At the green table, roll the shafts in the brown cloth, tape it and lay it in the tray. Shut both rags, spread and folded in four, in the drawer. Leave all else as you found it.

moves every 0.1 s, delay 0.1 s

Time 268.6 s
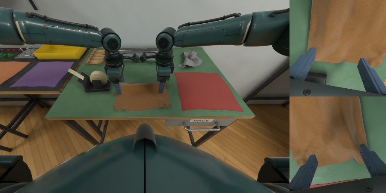C550 R521594348500600500501500600083e581521308 L470595345500600499499499400084e411518305 E500550

R504497512 L496497511
R502498507 L497498507
R501499503
L500500501
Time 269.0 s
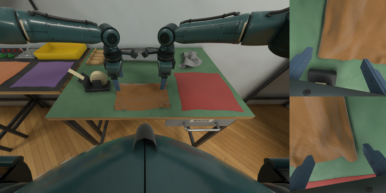C550 R522593352500600499501501600088e581521309 L469594349500600499499499400088e411518306 E500550

hold
hold
R501502501500500500497 L500502501
R501504502 L500504501501500500495
R502507502 L501506502
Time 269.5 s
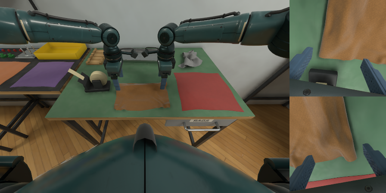C550 R522594352500600500501500600088e581522309 L469594350500600499499499400088e412519306 E500550

R503508503 L501508503500500500492
R504510504 L501511503
R503511504501500500487 L500512503501501499500
R502512502 L500512502
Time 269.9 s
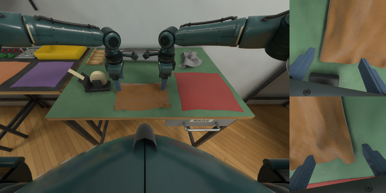C550 R524598354500600500501500600080e581524309 L469598351500600500499500400079e412521307 E500550

R501511501 L500511501500500500500
R501511501 L500512501
R500511500e497501501 L500511501
R500509500e497501501 L500508500
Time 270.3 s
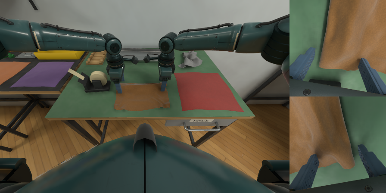C550 R524603354500600500501500600072e580526310 L469603351500600500498500400079e413524308 E500550

R500504500 L500505500
R500502500
hold
hold
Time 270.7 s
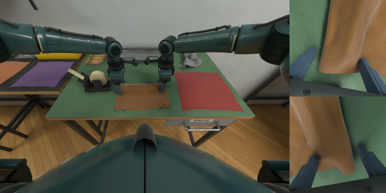C550 R524604354500600500501500600072e580526310 L469605351500600500499500400079e413524308 E500550

hold
R500500499500500500493 L500500499500500500492
R500500498500500500486 L500500498500500500484
R500500498 L500500498
R500500498500500499488 L500500498500500500491e500496499
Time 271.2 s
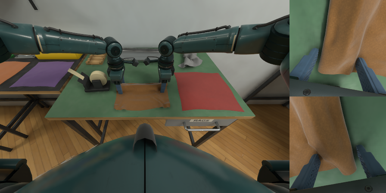C550 R524604354500600500501500600058e580526310 L469605351500600500499500400063e413524308 E500550

R500500498 L500500497
R500500498500500500493 L500500497500500500492
R501500498 L500500498
R500500498500500500493 L500500498500500500492
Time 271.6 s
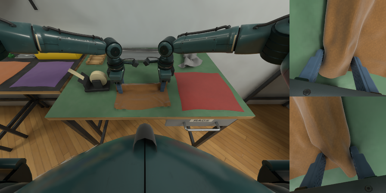C550 R524604353500600500501500600043e581526310 L469605350500600500499500400047e413523308 E500550

R500500498 L500500498
R500500498500500500493 L500500498500500500493
R500500498 L500500498
R500500498500500500493 L500500498500500500492
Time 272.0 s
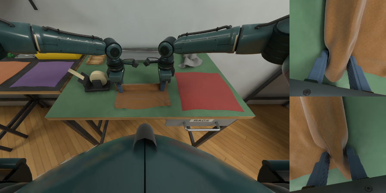C550 R524604352500600500501500600029e581526309 L469605349500600500499500400032e412523307 E500550

R500500498 L500500498
R500501498500500500492 L500500498500500500492
R500501498 L500500498
R500500498499500500493 L500500498500500500492
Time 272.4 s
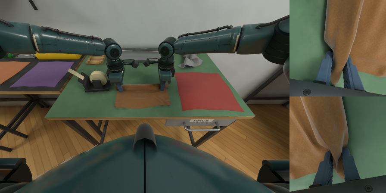C550 R524604351500600501501499600014e581526309 L469605348500600500499500400016e412523307 E500550

R500500498499500500493 L500500498500500500492
R500501498 L499501497
R500501498500500500495 L499501497
R500501498
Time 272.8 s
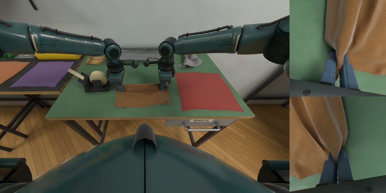C550 R524604350500600500501500600004e582526309 L469605347500600501499501400008e411523307 E500550

L500500499
R501501499
hold
hold
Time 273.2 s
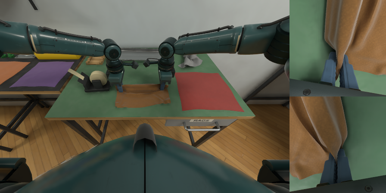C550 R524604350500600500501500600002e582525309 L469605346500600501499501400008e411523307 E500550

hold
hold
hold
hold
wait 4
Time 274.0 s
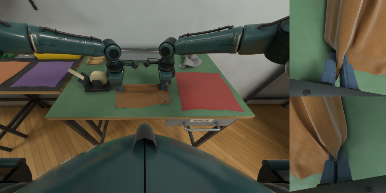C550 R524604350500600500501500600002e582525309 L469605346500600501499501400008e411523307 E500550

hold
hold
L500501500500500500505
hold
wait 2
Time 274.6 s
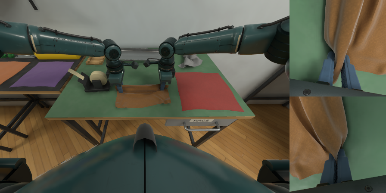C550 R524604350500600500501500600002e582525309 L469605346500600501499501400013e411523307 E500550

hold
hold
hold
hold
